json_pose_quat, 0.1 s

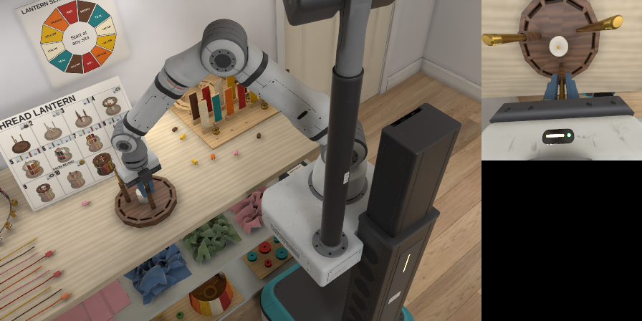R 383 449 105, 0 0 -100, 8 -100 0, 14. Base. Camera -519 619 1092, 61 -33 -72, -56 -83 -9
{"arm": {"position": [0.383, 0.449, 0.105], "rotation": [0.000, -0.999, -0.038, -0.001], "gripper": 0.014}, "base": [0.000, 0.000, 0.000]}

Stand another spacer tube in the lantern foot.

{"arm": {"position": [0.382, 0.448, 0.103], "gripper": 0.030}}
